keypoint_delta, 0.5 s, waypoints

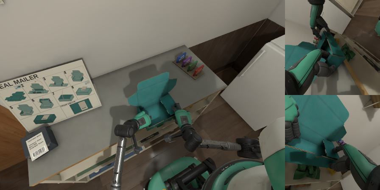R 186 726 315, -2 90 42, -6 -43 90, 52, tips 13 38 125, 24 101 126, 6 107 125, -10 40 66, -21 39 60. L 1 742 287, -13 91 40, -91 5 -41, 4, tips 16 -47 121, 23 -66 124, 6 -66 124, -10 -43 57, -21 -41 52. Base. Camera 1578, 0 85 53, 100 0 0

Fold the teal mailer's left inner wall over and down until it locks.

R500502502501499500501504493t500499500i501500499m501498500r500500500l500500499 L491501496522499512514497507t503477488i499510498m499514494r500500500l500499499 B500500500
